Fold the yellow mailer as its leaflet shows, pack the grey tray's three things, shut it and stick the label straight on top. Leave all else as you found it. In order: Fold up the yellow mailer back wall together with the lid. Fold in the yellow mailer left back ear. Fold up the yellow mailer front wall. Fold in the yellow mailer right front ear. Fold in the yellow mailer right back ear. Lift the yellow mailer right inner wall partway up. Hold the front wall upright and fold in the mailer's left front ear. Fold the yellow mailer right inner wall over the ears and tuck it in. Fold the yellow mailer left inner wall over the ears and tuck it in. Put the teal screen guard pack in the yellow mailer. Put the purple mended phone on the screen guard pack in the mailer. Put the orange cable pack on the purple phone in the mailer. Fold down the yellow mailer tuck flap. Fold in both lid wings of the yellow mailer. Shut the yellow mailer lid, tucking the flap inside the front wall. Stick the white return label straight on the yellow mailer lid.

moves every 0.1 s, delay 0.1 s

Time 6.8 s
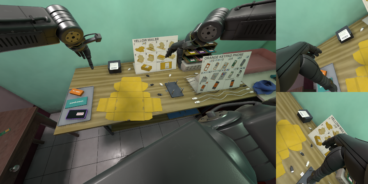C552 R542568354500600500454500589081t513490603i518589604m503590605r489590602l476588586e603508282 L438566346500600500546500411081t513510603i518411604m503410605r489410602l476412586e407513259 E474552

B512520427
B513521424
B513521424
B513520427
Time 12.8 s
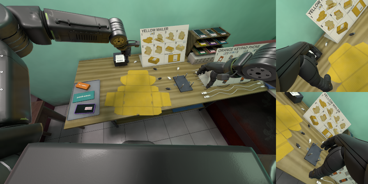C557 R572583320506600501482500598066t513501605i518578606m503581605r490580602l477579590e629547243 L482590363505599491492491401031t513491593i513431593m505463563r492467555l482468550e418523302 E501557

R440540494494485498500t500498500i500501500m500499500 L458566503494506496500t500498500i500503499m500500499
R440540494497486496500t500504500i500498500m500499500 L461565506495505496500t500490497i501509497m500500498r500499498l500500498
R439540493499487495500t500498500i500500499m500499500 L468562511495504497500t500499498i500500499m500499500r500500501l500500501
R439540493501488494500 L479557518497503498500m500500501
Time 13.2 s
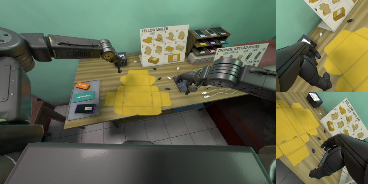C557 R552596318510599496466507594062t513503605i518577606m503579605r490578602l477579590e625548261 L469612364509598483485485402023t513485592i514437592m505463561r492466554l482467549e409536301 E501557

R440540493502488494500i500501500e462515566 L490551524498502499500i499494500r500500501l500500501e519535513
R440540493505488495500e455508565 L500545528
R441541492507488495500e447502564 L506540531
R441540492511488497500e441500560 L509537532
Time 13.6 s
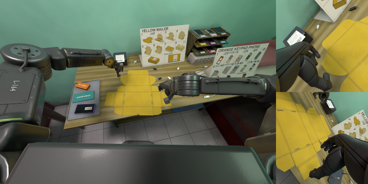C557 R532610315517599500454507589064t513502605i518578605m503578605r490578602l477579590e613553282 L465630372510597480482482403028t513489591i513432592m505463562r492466555l482467550e413548304 E501557

R442541492513487498500e438509552 L509532530
R443541492510487499500e438521541 L506521520
R448543493506488498500e443530530
R461548494503491498500e456536517
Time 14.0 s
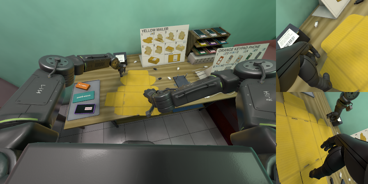C557 R511626313519597516441499580064t513502605i518577606m503578605r490578602l477579590e587559302 L468640381510597480482482403029t513489591i513432592m505463562r492466555l482467550e426561307 E501557

R475551496e470537506
R489552497e486539496
R497547499
R501536499
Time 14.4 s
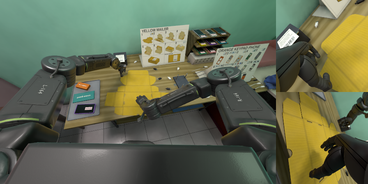C557 R505643312519597518437498578064t513502605i518577606m503578605r490578602l477579590e579571303 L468640382510598481482483403029t513489591i513432592m505463562r492466555l482467550e426561308 E501557

R502523500
R501511500 L501499498
R501507499t501498500
Rt501504500i501497500m500498500
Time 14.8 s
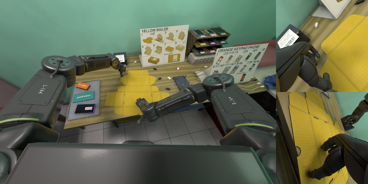C557 R504647313519596518437498578064t511501605i516577605m503578605r490578602l477579590e579575303 L468640382510598481482483403029t513489591i513432592m505463562r492466555l482467550e427561309 E501557

Rt502511501i502494501m500496500
Rt503516500i502492500m500495499
Rt503515501i502493501m500497500
Rt503511500i502494500
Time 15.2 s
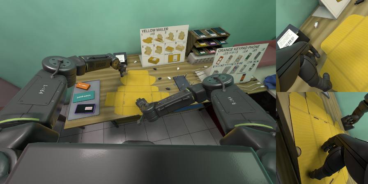C557 R504647313519597518437498578060t510502605i515577605m503573605r490578602l477579590e579575303 L468640382510598481482483403029t513489591i513432592m505463562r492466555l482467550e427561309 E501557

Rt503508500i502496500m500502500
Rt503504500i502497500
Rt503503500i502498501m500503500
Rt503502500i502499501 L500498499
R503506500t503501501
L500499499
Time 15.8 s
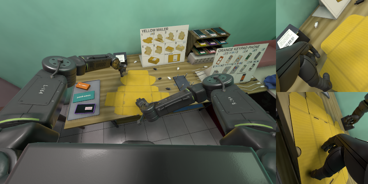C557 R504647313519597518437498578061t510503604i515577605m503576605r490578602l477579590e579575303 L468640382510598481482483403029t513489591i513432592m505463562r492466555l482467550e427561308 E501557

Rt503500500i502500500
Rm500501500
R503506500 L501505501
R503505500t503500500 L500512502
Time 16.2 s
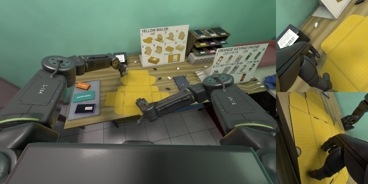C557 R504647313519597518437498578062t510502604i515577605m503577605r490578602l477579590e579575303 L468640382510598481482483403029t513489591i513432592m505463562r492466555l482467550e426561308 E501557

R503504500 L500518504
L499521504
Rt502499501 L499519503
R502504500 L500516501
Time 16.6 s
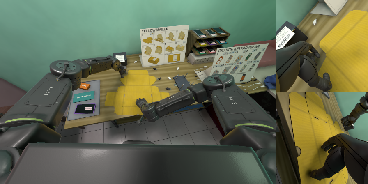C557 R504647312519597518437498578062t511503604i516577605m503577605r490578602l477579590e579575303 L468646383511597480482482403029t513489591i513432592m505463562r492466555l482467550e431567308 E501557

L500510497
L501505494
L501501490
L500500489
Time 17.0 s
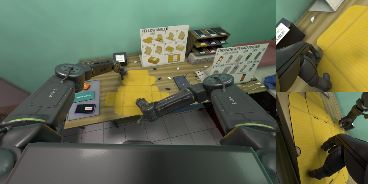C557 R504647312519597518437498578062t510503605i516577605m503577605r490578602l477579590e579574303 L468649383510598481482483403029t513489591i513432592m505463562r492466555l482467550e431569308 E501557

L499497490
L500494494499500500500
L500491496498501500500
L500489497
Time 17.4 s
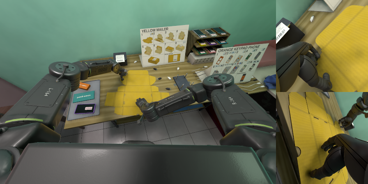C557 R504647313519597518437498578062t510503605i516577605m503577605r490578602l477579590e579574303 L468648380510597480482482403029t513489591i513432592m505463562r492466555l482467550e428567307 E501557

L500485497497501500500
L500481496497502501500
L500477495496502501500
L500472493495503501500e494482502
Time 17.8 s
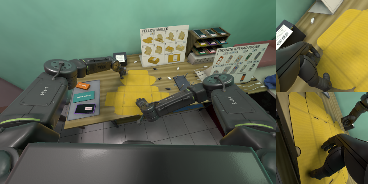C557 R504647313519597518437498578062t510503605i516577605m503577605r490578602l477579590e579574303 L468643379509597477480479404029t513489591i513432592m505463562r492466555l482467550e426563308 E501557

L500469491494503501500e493478501
L500467490493503501500
L500467488492503501500
L499468487492503502500
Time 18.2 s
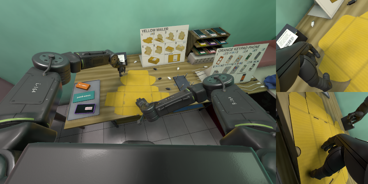C557 R504647313519597518437498578062t510503605i516577605m503577605r490578602l477579590e579575303 L467632376508595470478472407029t513489591i513432592m505463562r492466555l482467550e423555308 E501557

L500481497496502501500
L501500511502499500500
L501521520506497499500
L501535520507496499500
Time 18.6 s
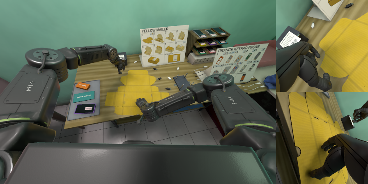C557 R504647313519597518437498578062t510503605i516577605m503577605r490578602l477579590e579575303 L467630378507595469478471407029t513489591i513432592m505463562r492466555l482467550e424555308 E501557

L501541516506496499500
L501544513505497499500
L501535509504497499500
hold
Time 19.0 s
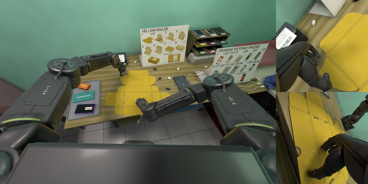C557 R504647312519597518437498578062t510503605i516577605m503577605r490578602l477579590e579574303 L468642382509596473480476405029t513489591i513432592m505463562r492466555l482467550e430564308 E501557

L500508502
hold
hold
hold
L500505498503500500500
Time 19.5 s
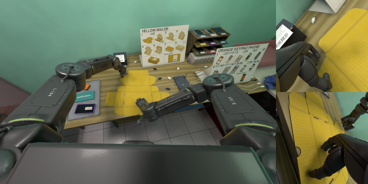C557 R504647312519597518437498578062t510503605i516577605m503577605r490578602l477579590e579575303 L468645384510596475482477404029t513489591i513432592m505463562r492466555l482467550e433568308 E501557

L500510497505500499500
L500513497505499499500
L501511497
L501507498502500500500
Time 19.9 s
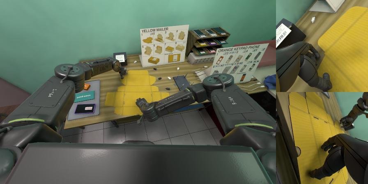C557 R504647313519597518437498578062t510503605i516577605m503577605r490578602l477579590e579575303 L468648383511597480482482403029t513489591i513432592m505463562r492466555l482467550e431569308 E501557

hold
hold
L500499499500500500500
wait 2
L501501498
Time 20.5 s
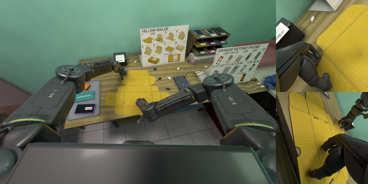C557 R504647313519597518437498578062t510503605i516577605m503577605r490578602l477579590e579574303 L468650383511598481482483403029t513489591i513432592m505463562r492466555l482467550e431570307 E501557

L501502498e504499501
hold
hold
hold
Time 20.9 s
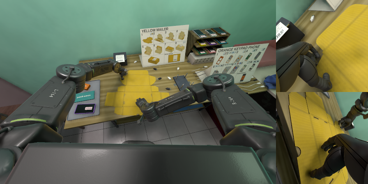C557 R504647313519597518437498578062t510503605i516577605m503577605r490578602l477579590e579574303 L468650383511598481482483403029t513489591i513432591m505463562r492466555l482467550e432570308 E501557

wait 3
L500500498
hold
L500501498
hold
hold
L500499495
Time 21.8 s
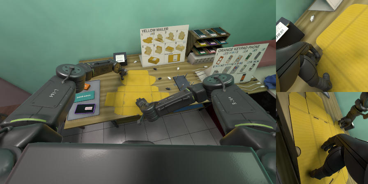C557 R504647313519597518437498578062t510503605i516577605m503577605r490578602l477579590e579574303 L468650383511598481482483403029t513489591i513432591m505463562r492466555l482467550e432569308 E501557

L500499493
L500498491
L501498490
L500496492
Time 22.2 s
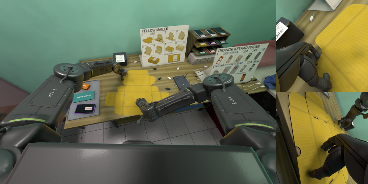C557 R504647312519597518437498578062t510503605i516577605m503577605r490578602l477579590e579574303 L468650381511598481482483403030t513489591i513430592m505463562r492466555l482467550e429567308 E501557

L501494493499500500500i501504500
L501490495498501500500
L501487495497501500500i501508499
L501484495497502501500i502509499
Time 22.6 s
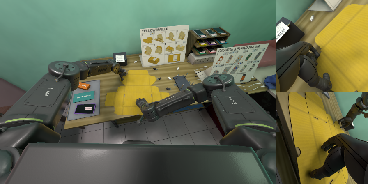C557 R504647312519597518437498578062t510502605i516576605m503577605r490578602l477579590e579574302 L468649380511597480482482403032t513489591i512426592m505463562r492466555l482467550e428566307 E501557

L502481494496502501500i502511498
L502476492495503501500i502512498
L502471490494503501500i502513498
L502468488493504501500i502513497
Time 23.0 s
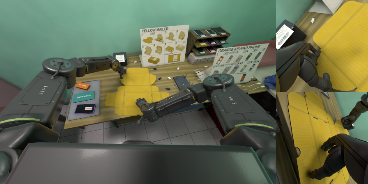C557 R504647312519597518437498577062t510501605i516575605m503577605r490578602l477579590e579575302 L467643379510597476481479404032t513489591i512426592m505463562r492466555l482467550e426562307 E501557

L502467486493504501500i502514497
L502467485492505501500i503515497e494478500
L502470484492504502500e495481500
L502478487493504501500i502514498e498487500
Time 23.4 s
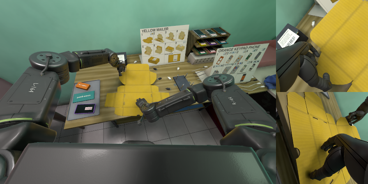C557 R504647312518597518437497577063t510500604i516574605m503577605r490578602l477579590e579575302 L467631375507595469478471407029t513489591i513431590m505463562r492466555l482467550e422553307 E501557

hold
L502496495i501506500
Li499494502
Li499490503
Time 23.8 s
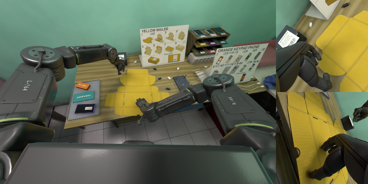C557 R504647312518597518437497577063t510501605i516575605m503577605r490578602l477579590e579575303 L467627373506593464475466409023t513489591i515443589m505463562r492466555l482467550e421552308 E501557

Li499491502
hold
hold
L500500501
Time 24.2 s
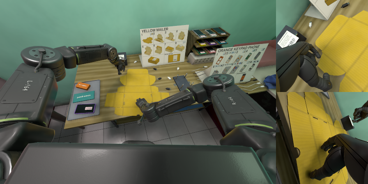C557 R504647312518597518437497577063t510501605i516575605m503577605r490578602l477579590e579575303 L467627373506593464475466409028t513489591i513433592m505463562r492466555l482467550e421552308 E501557

hold
hold
hold
hold
R502505501 L499511510503498500500
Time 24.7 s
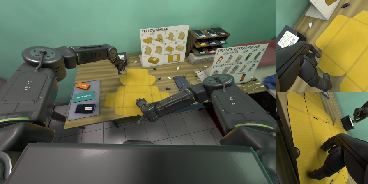C557 R504647312518597518437497577063t510501605i516575605m503577605r490578602l477579590e579575303 L467627373506593464475466409028t513489591i513433592m505463562r492466555l482467550e421552308 E501557

R502506501 L498523519506496499500
L498534523507495499500
L499539521507495499500
L500542515507495499500
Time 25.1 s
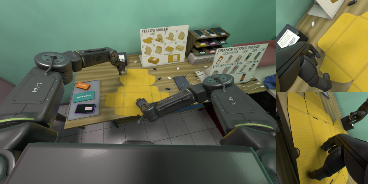C557 R504647313518597518437497577063t510500604i516575605m503577605r490578602l477579590e579575303 L467634379508595469479471407028t513489591i513432592m505463562r492466555l482467550e425557309 E501557

L500542510507496499500
L500536505
L500527501503498500500
L500516497501499500500
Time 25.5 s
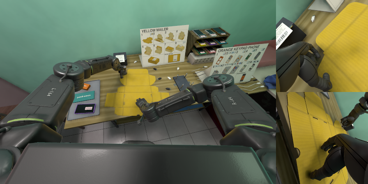C557 R504647313518597518437497577063t510500604i516575605m503577605r490578602l477579590e579575303 L467647382510596475482477404028t513489591i513432592m505463562r492466555l482467550e431567308 E501557

L500507494
L500502490499500500500
L500497487e488488502
L500488487498501500500
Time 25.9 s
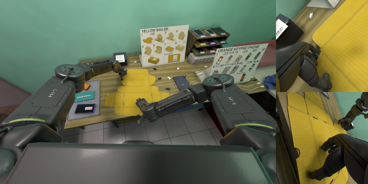C557 R504647313518597518437497577063t510500604i516575605m503577605r490578602l477579590e579575303 L467650380510596475483477404028t513489591i513432592m505463562r492466555l482467550e430568308 E501557

L500477490498502500500
L500467492497503501500
L500461492495504501500i500501500
L500459490493504501500
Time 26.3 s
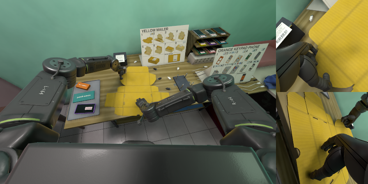C557 R504647313518597518437497577063t510500604i516575605m503577605r490578602l477579590e579575303 L467642377509596473481475405029t513489591i513431592m505463562r492466555l482467550e426562308 E501557

L500461488491504501500
L500472491493503501500
L500484495i500501499
L500494498
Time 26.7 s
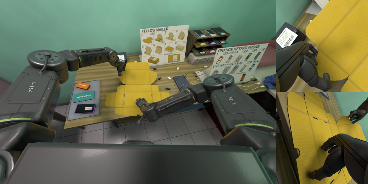C557 R504647313518597519437496577063t510500604i516575605m503577605r490578602l477579590e579575303 L467630374507593464477467408029t513489591i513431592m505463562r492466555l482467550e422555308 E501557

hold
Li500501499
hold
L500491495497502501500
L500477485491506502500i500502499e499484500
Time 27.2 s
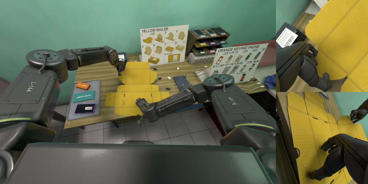C557 R504647313517597519437496577063t510500604i516574605m503577605r490578602l477579590e579575303 L467630373506593463477465409029t513489591i513431591m505463562r492466555l482467550e422554308 E501557

L500464474489508503500
L500460464491510503500
L499464456498509501500
L498471449506507498500
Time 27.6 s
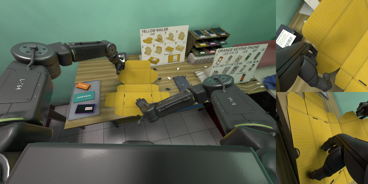C557 R504648313517597519437496577063t510500604i516574605m503577605r490578602l477579590e579575302 L466618363499589455470457415029t513489591i513431591m505463562r492466555l482467550e416546306 E501557

L498480445512509494500
L498489446515515490500e449488467
L497496452513524487500e455500468
L496501462508532487500i500503501
